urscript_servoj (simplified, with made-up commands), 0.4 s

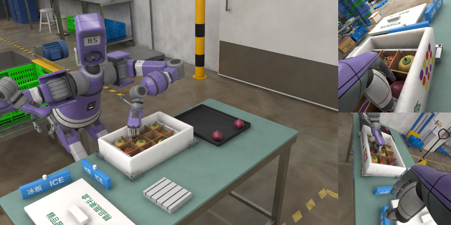R joints 145 99 -76 109 122 -92 -32, 359 -391 233, 0 1 -100, 62 78 0, 32, tips 15 23 124, 21 70 126, 4 70 126, -13 70 122. L joints 128 38 -98 128 62 -56 57, 430 -22 57, -6 -8 -100, -71 71 -1, 30, tips 14 -16 125, 15 -76 126, 7 -45 62, -10 -43 56. Torso joints 301. Base. Camera 1586 -832 905, -66 60 -46, 69 72 -4
right: servoj([2.5241, 1.7254, -1.3257, 1.8992, 2.1224, -1.6141, -0.5574])
right: rq_move(170)
right: set_thumb([0.015, 0.023, 0.124])
right: set_index([0.021, 0.070, 0.126])
right: set_middle([0.004, 0.070, 0.126])
right: set_ring([-0.013, 0.070, 0.122])
left: servoj([2.2342, 0.6687, -1.7033, 2.2427, 1.0769, -0.9711, 0.9920])
left: rq_move(176)
left: set_thumb([0.014, -0.016, 0.125])
left: set_index([0.015, -0.076, 0.126])
left: set_middle([0.007, -0.045, 0.062])
left: set_ring([-0.010, -0.043, 0.056])
set_torso([0.301])
set_base([0.000, 0.000, 0.0000])

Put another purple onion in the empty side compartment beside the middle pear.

right: rq_move(169)
left: servoj([2.3289, 0.6427, -1.6178, 2.2342, 1.1870, -1.0827, 1.0716])
left: rq_move(167)
left: set_thumb([0.014, -0.013, 0.125])
left: set_index([0.015, -0.078, 0.126])
left: set_middle([0.007, -0.044, 0.066])
left: set_ring([-0.010, -0.042, 0.059])
set_base([0.000, 0.000, 0.0001])
